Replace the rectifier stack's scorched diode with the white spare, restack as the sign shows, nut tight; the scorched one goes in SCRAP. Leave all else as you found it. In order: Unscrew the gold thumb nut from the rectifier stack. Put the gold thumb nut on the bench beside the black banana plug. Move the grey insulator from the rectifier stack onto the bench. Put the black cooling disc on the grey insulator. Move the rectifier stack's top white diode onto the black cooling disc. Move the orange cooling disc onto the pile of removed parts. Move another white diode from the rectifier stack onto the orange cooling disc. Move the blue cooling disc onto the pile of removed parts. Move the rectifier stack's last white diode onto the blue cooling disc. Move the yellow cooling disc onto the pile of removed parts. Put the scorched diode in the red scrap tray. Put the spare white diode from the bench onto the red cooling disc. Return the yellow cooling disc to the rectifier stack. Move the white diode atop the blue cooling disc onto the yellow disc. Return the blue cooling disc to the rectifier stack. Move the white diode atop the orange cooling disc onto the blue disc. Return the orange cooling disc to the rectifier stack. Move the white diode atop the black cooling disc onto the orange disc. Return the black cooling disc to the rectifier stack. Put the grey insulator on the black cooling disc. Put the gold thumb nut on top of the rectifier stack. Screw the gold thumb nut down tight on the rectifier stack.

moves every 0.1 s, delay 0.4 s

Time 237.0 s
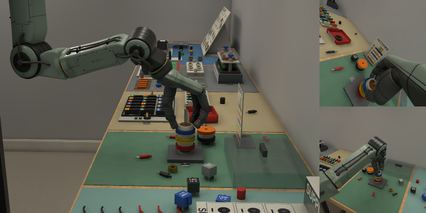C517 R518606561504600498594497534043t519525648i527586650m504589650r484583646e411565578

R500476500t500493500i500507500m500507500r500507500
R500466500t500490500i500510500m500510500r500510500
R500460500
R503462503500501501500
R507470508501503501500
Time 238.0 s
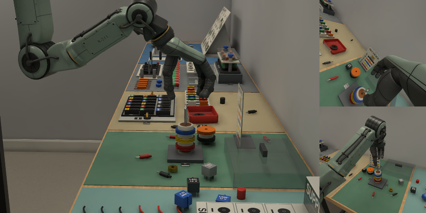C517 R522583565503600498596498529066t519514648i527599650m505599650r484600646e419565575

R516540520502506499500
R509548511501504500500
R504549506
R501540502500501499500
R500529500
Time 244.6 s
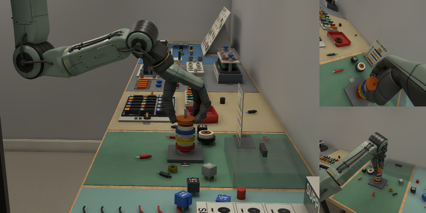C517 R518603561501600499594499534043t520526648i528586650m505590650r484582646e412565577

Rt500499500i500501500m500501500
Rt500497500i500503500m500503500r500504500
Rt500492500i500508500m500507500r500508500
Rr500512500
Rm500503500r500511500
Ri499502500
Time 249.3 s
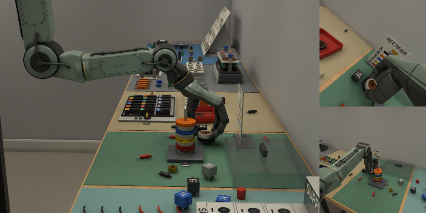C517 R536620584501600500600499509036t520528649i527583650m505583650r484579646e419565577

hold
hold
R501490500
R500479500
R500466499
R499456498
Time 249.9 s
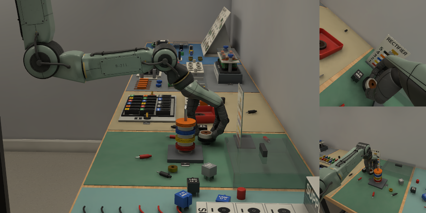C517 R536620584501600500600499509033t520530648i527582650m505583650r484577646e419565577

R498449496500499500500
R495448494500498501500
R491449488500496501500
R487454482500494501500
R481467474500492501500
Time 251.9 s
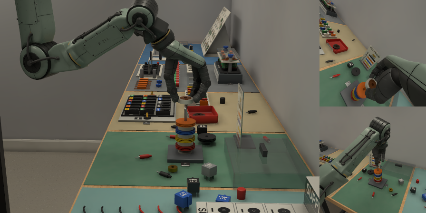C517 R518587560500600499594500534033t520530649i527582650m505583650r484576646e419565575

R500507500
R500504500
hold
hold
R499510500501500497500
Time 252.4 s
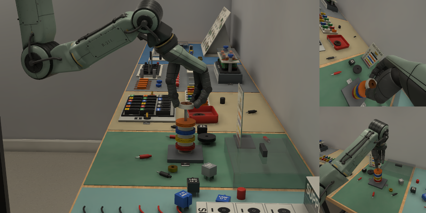C517 R519592561497600497594504534033t520530649i527582650m505583650r484576646e419565575

R498519499502500495500
R498519499
R499514500t500514497i500493499m500494498
R500508500t500504499i500497499m500498499
Rt500499500i500501500m500501500
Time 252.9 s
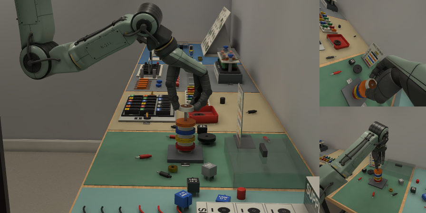C517 R519595561499600498594501534033t520530649i527581650m505583650r484576646e415565576

Rr500501500
Rt500499500i500501500m500501500r500502500
Rt500499500i500501500m500501500
Rt500497500i500503500m500503500r500504500
Rt500494500i500506500m500505500r500507500
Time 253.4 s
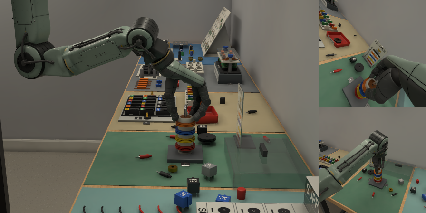C517 R518600560501600498594499534037t520528649i527583650m505585650r484577646e414565577

Rt500495500m500504500r500510500
Rt500497500i500503500m500501500r500509500
hold
Rt500501500
hold
hold
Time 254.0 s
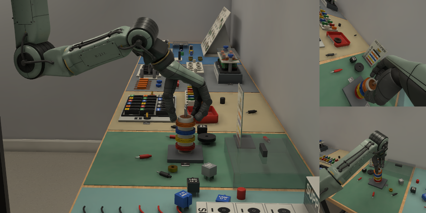C517 R518600560501600498594499534047t520523649i527589650m505589650r484587646e413565577

R500488500t500497500i500503500m500503500r500503500
R500477500t500493500i500506500m500507500r500506500
R500469500t500490500i500509500m500510500r500509500
R502466503500501500500i500508500r500508500
R509471512500504500500
R517480521501507501500i500502500
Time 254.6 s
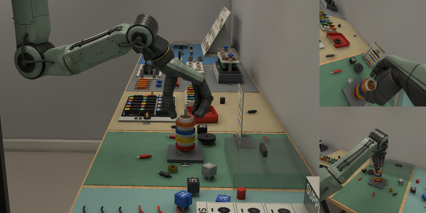C517 R519595560502600498594499534051t520521649i527592650m505591650r484592646e415565576

R524490531501510501500t500499500
R529499537501512500500
R526515535501511500500
R522529529501509500500
R515541520501506500500
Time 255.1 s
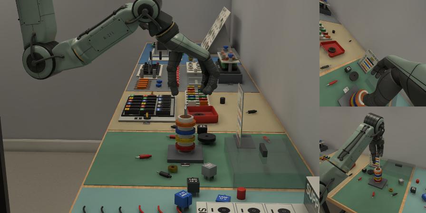C517 R523582567501600499597500526066t520514649i528599650m505599650r484600646e420564575

R509547512501504499500
R504551506
R502550503500501499500
R500541501
R499529500
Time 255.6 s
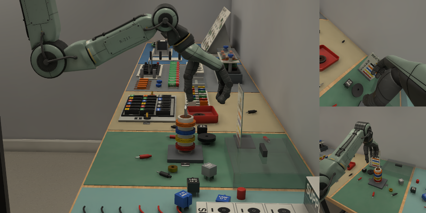C517 R535598583499600500600501509067t520513649i528599650m505599650r484600646e423564577

R499515499
R499505499
hold
hold
R500509500
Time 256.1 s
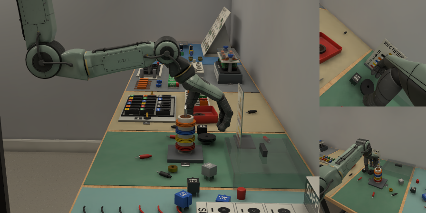C517 R536617584500600500600500508067t520513649i528599650m505599650r484600646e420564577

R500518500t500502500i500498500m500498500r500498500
R500519500t500503500r500497500
R500513500t500509499i500495500m500497499
R500507500t500501500i500499500m500499499
hold
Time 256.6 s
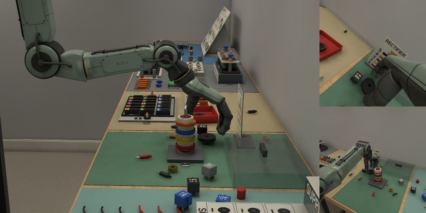C517 R536621584500600500600500508066t520513649i528599650m505599650r484600646e420564577

hold
Rt500501500i500498500m500499500r500498500
Rt500506500i500494500m500495500r500495500
Rt500509500i500491500m500492500r500491500
Rt500504500i500495500m500491500r500495500
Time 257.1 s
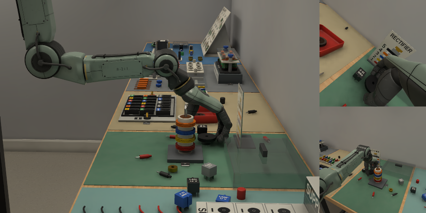C517 R536625584500600500600500508062t520516649i527597650m505596649r484597646e420564577

Rt500503500i500495500m500496500r500494500
Ri500498500m500501500r500496500
Rt501512498i500495499m501500499
Rt501519496i499492498m501497499
Rt501519496i499491498
Rt501518497i499488498m500493499r500499500
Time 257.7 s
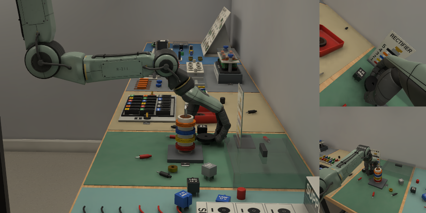C517 R536625584500600500600500508049t520521649i527589650m505589650r484589646e420564577

Rr500498500
hold
hold
R500490500
R500478500
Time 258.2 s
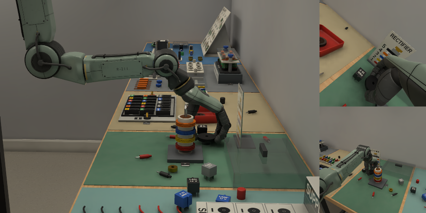C517 R536625584500600500600500508047t519524648i527589650m505591650r484586646e420564577

R500465500
R499454499
R498448497500499500500
R496447495500498501500
R492447490500496501500
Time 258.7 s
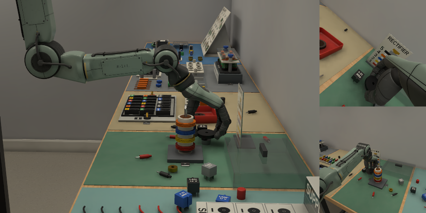C517 R536618584500600500600500508047t519524648i527589650m505590650r484584646e420564577

R488451483500495501500
R481464474500492501500
R474478466500489501500
R470493461500488501500
R471506462500488501500
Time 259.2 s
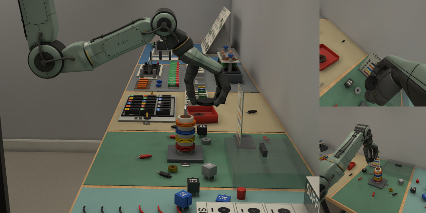C517 R533590581501600500599499512047t519524648i527589650m505590650r484584646e424564576

R480515473500491501500
R490518487
R497512496
R499505499499499500500
hold
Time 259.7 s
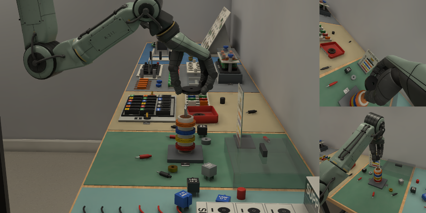C517 R520584562501600500595499531046t519524648i527589650m505590650r484584646e419564575

R500500500500500500500
R500500500500500501500
R501504501498500503500
R501507501497500505500
R501508501498500504500
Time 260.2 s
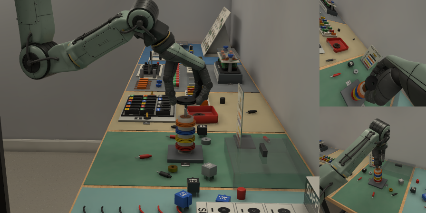C517 R518588560500600500594500534046t519524648i527589650m505590650r484584646e418565575

R501508500
R501508500
R500507500
Rt503518496i500489498
hold
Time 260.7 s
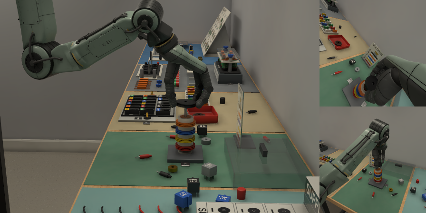C517 R519592560495600497594506534046t519524648i527589650m505590650r484584646e420564575

hold
R499505500501500497500t501518497i499488498m500492498r500499500
R498510499501500495500
R498512499501500496500
R499510499t499513498i500492499m500494499
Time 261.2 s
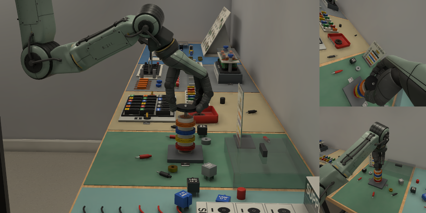C517 R519594561495600497594506534044t522525648i528588650m505590650r484584646e419565575

R499506499500500499500t500504499i500497499m500498499
Rt500499500i500500499m501500500r500501500
R500500499i500501500m500501500
Rt500499500r500502500
Rt500499500i500501500m500501500r500502500
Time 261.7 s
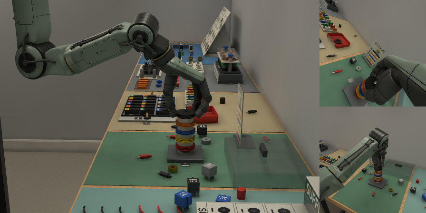C517 R518599561500600498594500534044t522526649i527588650m504590650r484583646e414565576

Rt500497500i500502500m500503500r500504500
Rt499492500i500507500m500507500r500509500
Rt498492500i500507500m500506500r500511500
Rm501503500
Rt498498500i500501500m501500500
hold
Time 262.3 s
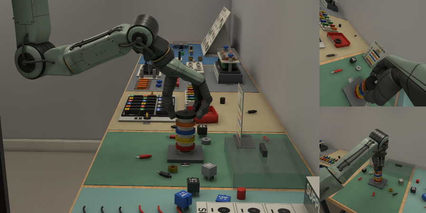C517 R518599560501600498594500534053t522521649i528592650m505594650r484588646e414565576

Rm500499500
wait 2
R500489500
R500477500
R500469501500501500500
R502468504501502500500t500502500i500498500m500498500r500498500
R511474514501505500500t500505500i500495500m500495500r500495500
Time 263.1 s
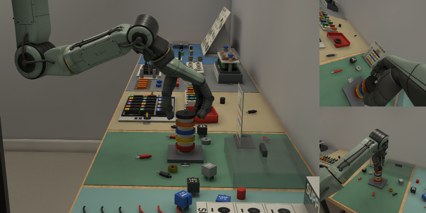C517 R518598560501600498594500534062t520516649i528596650m505597650r484597646e415565576

R521483526500508501500t500509500i500492500m500491500r500491500
R527494535500510501500t500505500i500495500m500495500r500495500
R529504537501511500500t500504500i500495500m500495500r500494500
R525520532501510500500t500503500i500496500m500496500
R519534525501508499500
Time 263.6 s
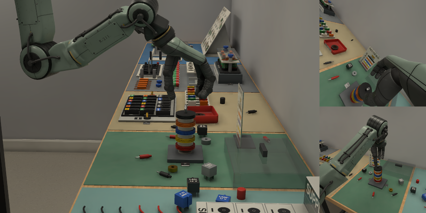C517 R521583565501600499596499528056t520518649i528593650m505594650r484594646e421564575

R512545517501506499500t500501500i500499500m500499500
R507550510500504499500t500507499i499496499m500498499
R504552506500502499500t500502500i499500500m499500500
R502550503t500506499i500497500m500498500
R500541500t499498500i500502500m500501500
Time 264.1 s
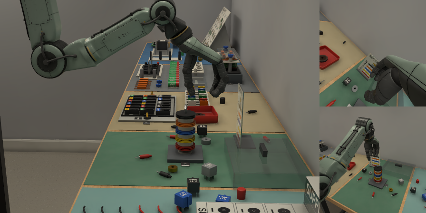C517 R533590581499600500599501512043t520525649i528586650m505586650r484586646e424564577

R499529499i500501500
R498516499m500501500
hold
hold
hold
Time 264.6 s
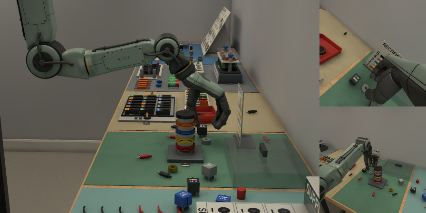C517 R536617584500600500600500508037t520529648i527584650m505585650r484586646e420564577

R500508500
R500516500t500501500i500499500m500499500r500497500
R499517500i500501500m500500501
R500512500t501505500i500498500m500499500
R500507500t500500501i500499500m500499500
